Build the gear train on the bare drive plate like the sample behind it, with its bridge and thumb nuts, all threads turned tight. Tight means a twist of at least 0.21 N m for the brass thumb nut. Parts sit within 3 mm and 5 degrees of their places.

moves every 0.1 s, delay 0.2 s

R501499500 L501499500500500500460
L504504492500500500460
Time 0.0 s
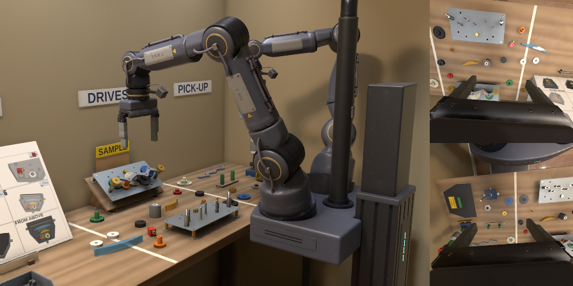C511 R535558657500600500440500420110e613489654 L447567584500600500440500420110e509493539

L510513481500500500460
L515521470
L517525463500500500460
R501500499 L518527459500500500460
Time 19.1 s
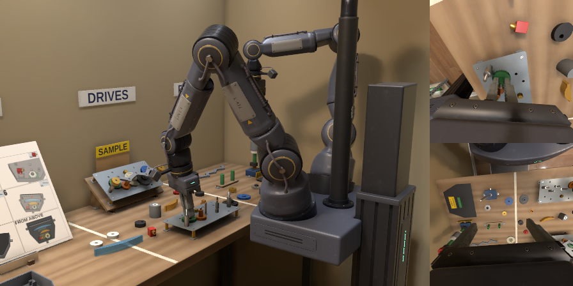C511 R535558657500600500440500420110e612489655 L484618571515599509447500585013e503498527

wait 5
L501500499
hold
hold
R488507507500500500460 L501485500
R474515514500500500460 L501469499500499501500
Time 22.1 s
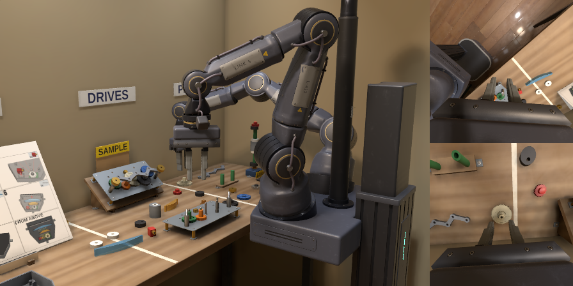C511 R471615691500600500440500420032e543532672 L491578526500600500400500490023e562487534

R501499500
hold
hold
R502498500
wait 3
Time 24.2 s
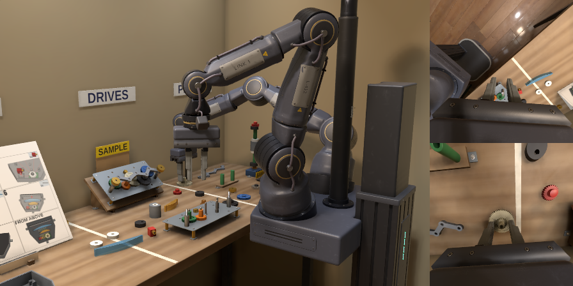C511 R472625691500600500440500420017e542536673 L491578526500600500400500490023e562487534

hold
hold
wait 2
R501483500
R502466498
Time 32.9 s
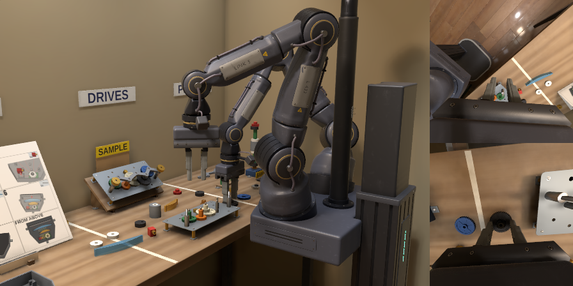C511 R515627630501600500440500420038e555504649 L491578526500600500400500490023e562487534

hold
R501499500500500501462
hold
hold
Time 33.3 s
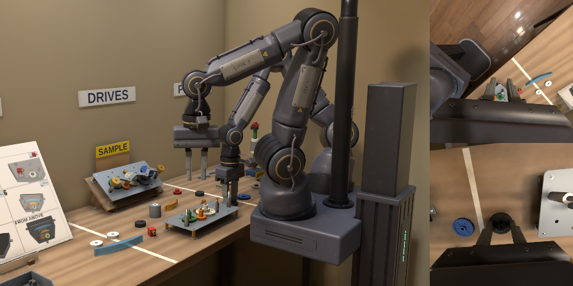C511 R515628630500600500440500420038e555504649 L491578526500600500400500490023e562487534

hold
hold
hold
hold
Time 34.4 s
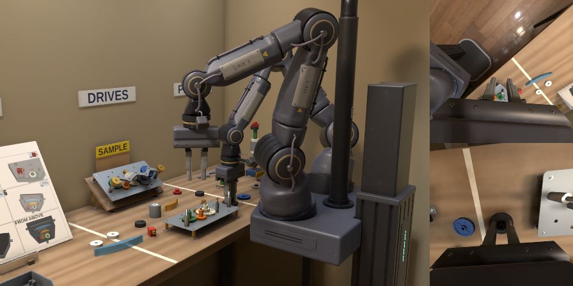C511 R515624630500600500440500420020e559501649 L491578526500600500400500490023e562487534

R496458481
R493468470
R489479461e494499485
R488490456
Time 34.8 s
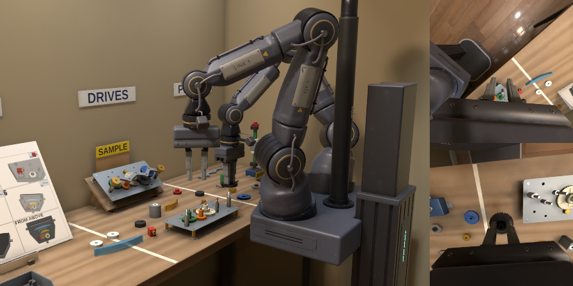C511 R514606624499600500440500420020e568496647 L491578526500600500400500490023e562487534

R487498455500501500500
R487501454
R489505457
R491509464
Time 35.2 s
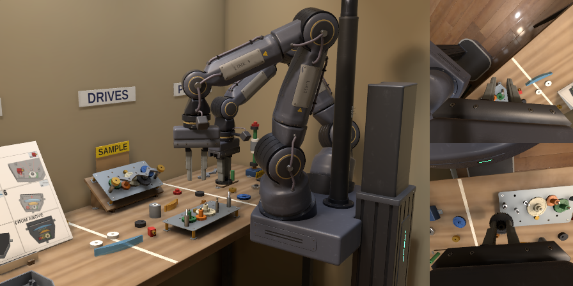C511 R508602604500600500439500421020e560498637 L491578526500600500400500490023e562487534

R494513476
R497514487
R499509495
hold
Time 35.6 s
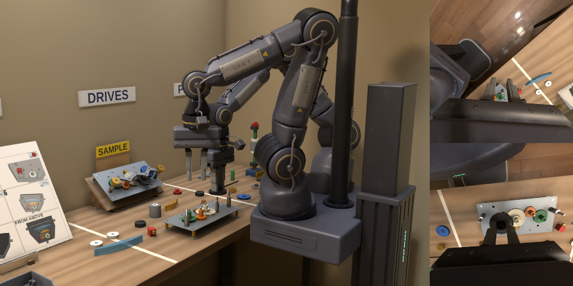C511 R504607591500600500439500421020e554502628 L491578526500600500400500490023e562487534

hold
hold
R502500501
R502502501
R501503501
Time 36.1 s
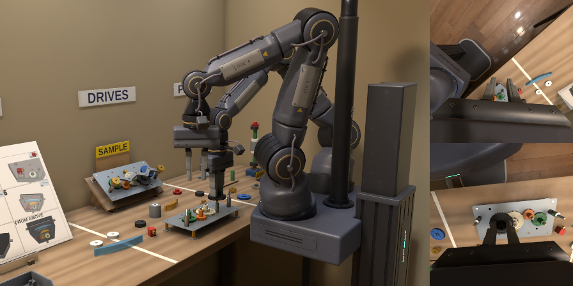C511 R504609590500600500439500421020e553502628 L491578526500600500400500490023e562487534

R501504501
R501505501
R502505500
R502505500
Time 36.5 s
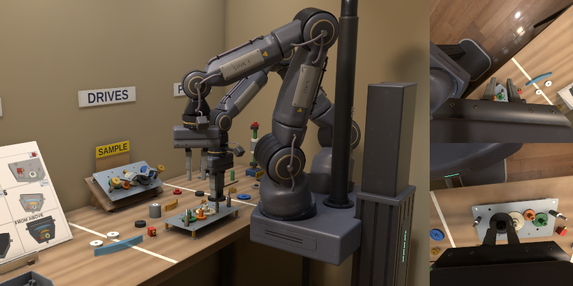C511 R504610590500600500439500421020e552503628 L491578526500600500400500490023e562487534

R501505501
R501505501
R501505500
R501505500
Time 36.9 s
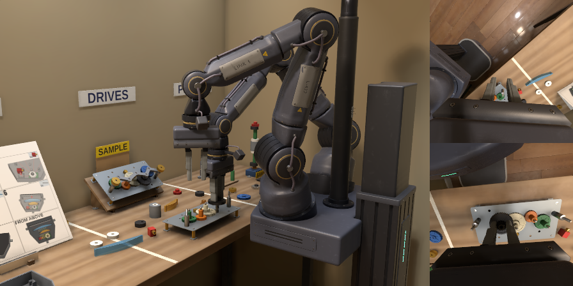C511 R504613590500600500439500421020e551504627 L491578526500600500400500490023e562487534

R501505500
R501505500
R501504500
R501504501
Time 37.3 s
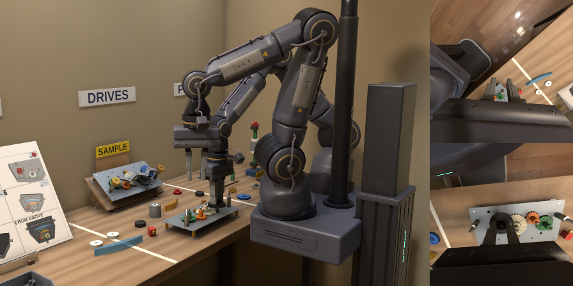C511 R504616590500600500439500421020e550505626 L491578526500600500400500490023e562487534

R501505501
hold
hold
R501500500500500500511
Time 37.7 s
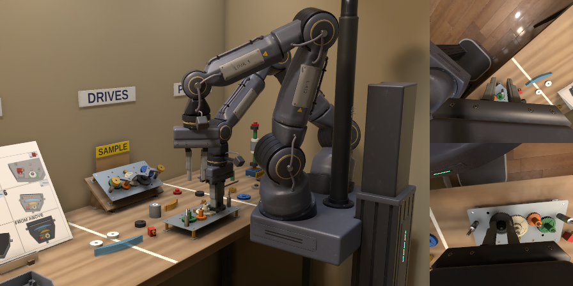C511 R504618590500600500439500421020e549506626 L491578526500600500400500490023e562487534

hold
hold
hold
hold
hold
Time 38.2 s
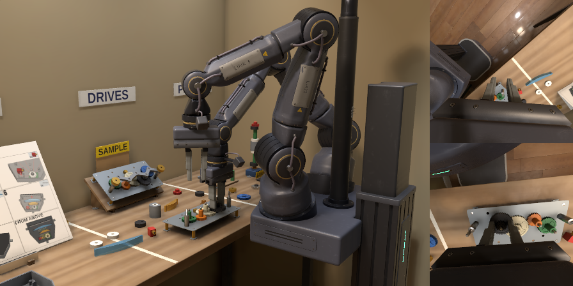C511 R504618590500600500439500421031e549506626 L491578526500600500400500490023e562487534

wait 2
R502485501
R503471504500499500531
R508470517500496500500
R515476533500492500500
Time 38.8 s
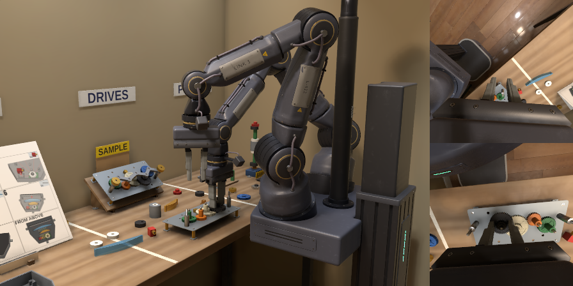C511 R504614590500600500439500420031e552503628 L491578526500600500400500490023e562487534

R519487543500488500500
R520495547500487500500e521492536
R520498548500487500500
R520499548500487500500
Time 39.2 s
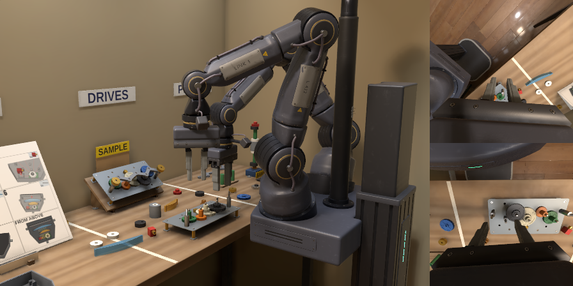C511 R510605605500600500451500413062e562498642 L491578526500600500400500490023e562487534

R521500547500487500500
R521500547501487500500
R520501547501487499500
R520505546500487499500
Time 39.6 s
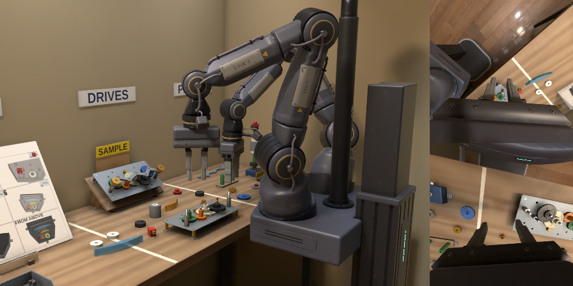C511 R519605626499600500469499405062e573495654 L491578526500600500400500490023e562487534

R518513540500488500500
R514520532501490500500
R508521519501493500500
R504520509
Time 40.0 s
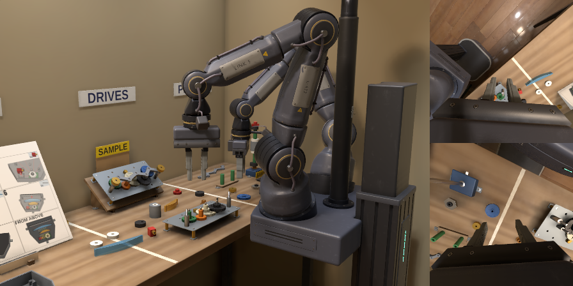C511 R527611646500600500489500401062e579496663 L491578526500600500400500490023e562487534

R502511502500499500500
R501503500
hold
hold
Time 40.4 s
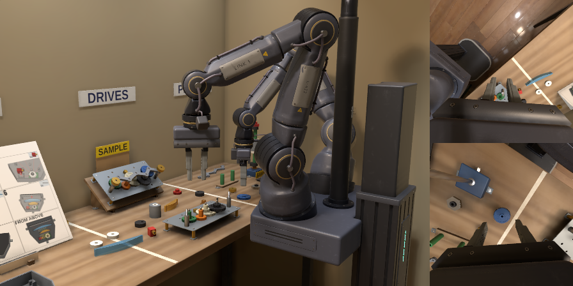C511 R528616649500600500493500400062e576498665 L491578526500600500400500490023e562487534

R502510499
R502520498
R501525498
R501524499
R501519499
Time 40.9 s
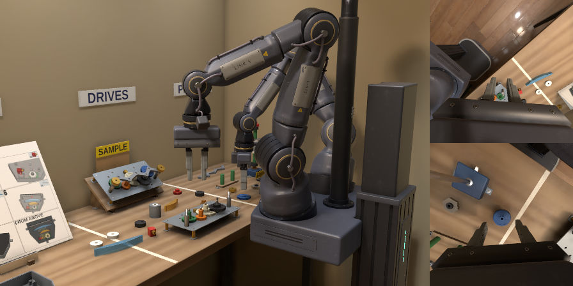C511 R528622648500600500493500400062e570501665 L491578526500600500400500490023e562487534

R501511500
R501505500
hold
R501500500
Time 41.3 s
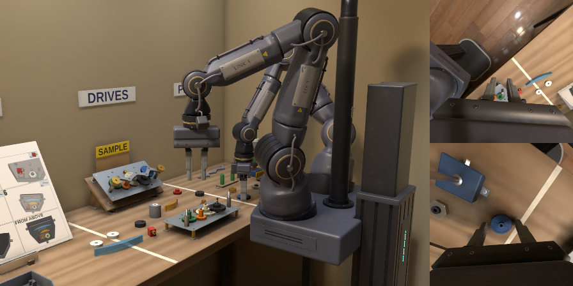C511 R528630648500600500493500400062e565504664 L491578526500600500400500490023e562487534

R501500500500500500460
R501500500500500500460
R501499500500500500460
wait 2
R500499499500500500460
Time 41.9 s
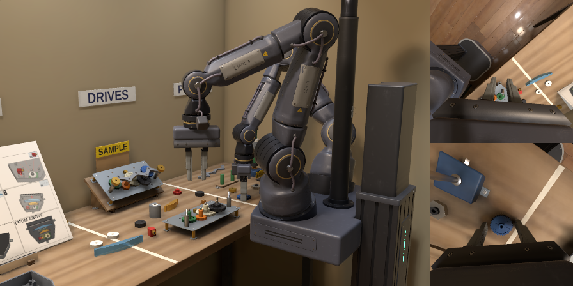C511 R528630648500600500493500400054e565504664 L491578526500600500400500490023e562487534

R500500499500500500490
R501500500500500500490
R501499500500500501490
hold
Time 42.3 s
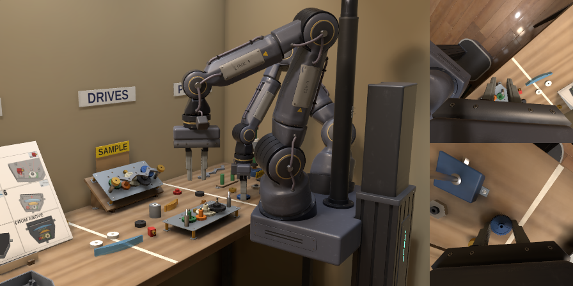C511 R528630648500600500493500400046e565504664 L491578526500600500400500490023e562487534

R501500500500500500500
hold
hold
hold
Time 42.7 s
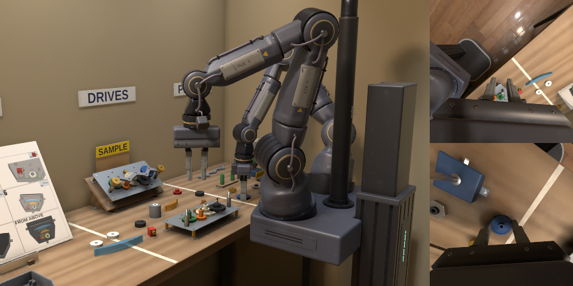C511 R528630648500600500493500400046e565504664 L491578526500600500400500490023e562487534

hold
R501485500
R501470499500499500500
R500461497500495500500
R498459494500491500500
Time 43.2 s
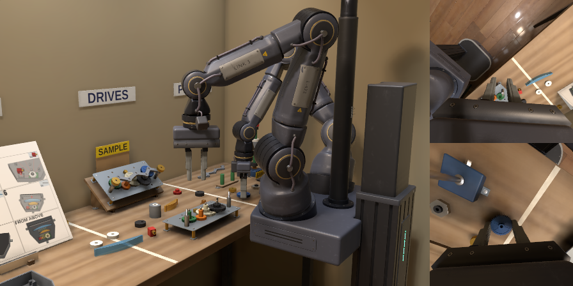C511 R528624648500600500493500400046e570501664 L491578526500600500400500490023e562487534

R494461487500487500500
R490468478500484500500
R486478470500483500500
R484487465500483500500
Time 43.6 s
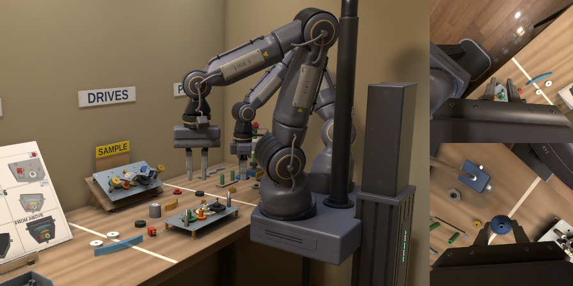C511 R525607642500600500511500401046e580496663 L491578526500600500400500490023e562487534

R482494462500483500500e477507493
R482498461500483500500
R482500462500483500500
R482500462500483500500
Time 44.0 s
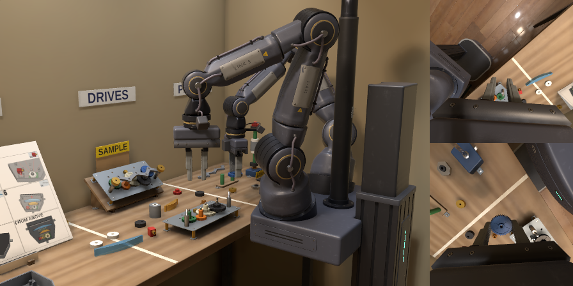C511 R517604624500600500540500408046e571498659 L491578526500600500400500490023e562487534

R482501462500483501500
R482502462499483501500
R484505464499484500500
R485508468500485500500
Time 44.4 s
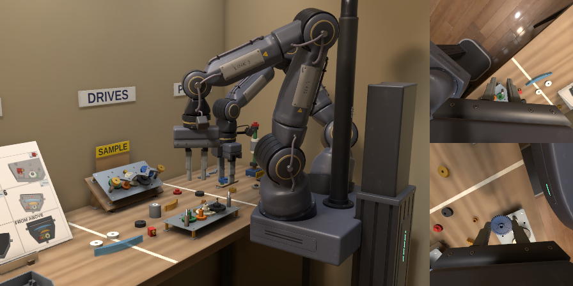C511 R509605610500600500559500419046e559503652 L491578526500600500400500490023e562487534

R490512478500490501500
R495514487500495501500
R499510495
hold
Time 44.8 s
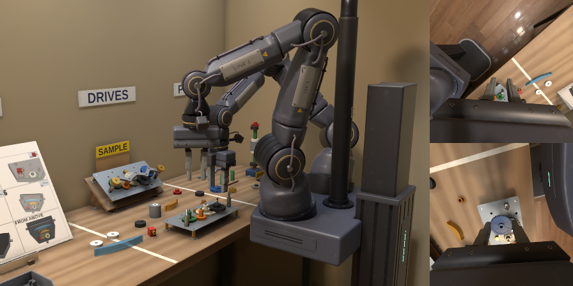C511 R504610599500600501571500430046e550508646 L491578526500600500400500490023e562487534

R501499500499500500500
R501499500
hold
hold
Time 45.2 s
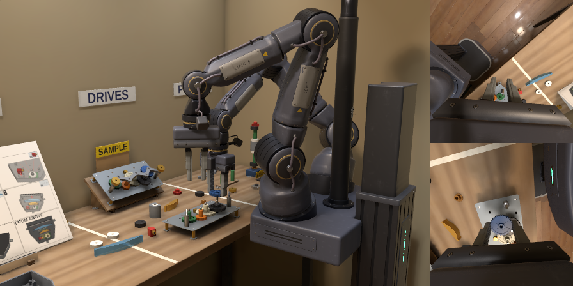C511 R504611599500600500572500430046e549508646 L491578526500600500400500490023e562487534

R501500501
R502502501
R502504501
R501505500
R501505500
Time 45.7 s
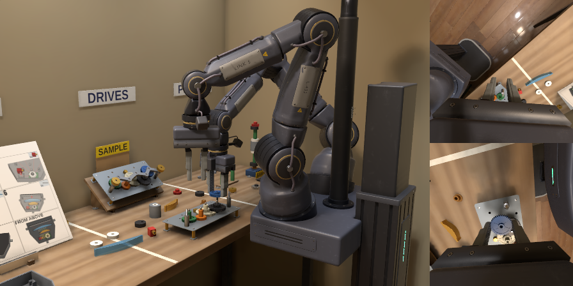C511 R504612599500600500572500430046e549509646 L491578526500600500400500490023e562487534

R501505500
R501505500
R501505500
R501505500
